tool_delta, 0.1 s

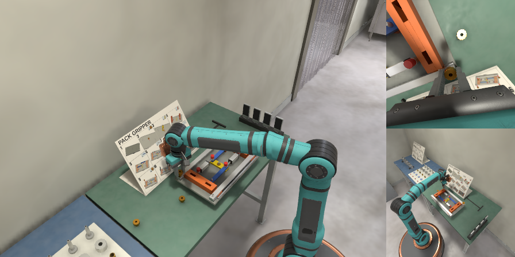R -83 1025 940, 0 100 0, -77 0 -64, 27. Base. Camera 1130, -1 63 77, 100 2 0

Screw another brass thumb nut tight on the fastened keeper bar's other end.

R499500499500500571494 B500500500
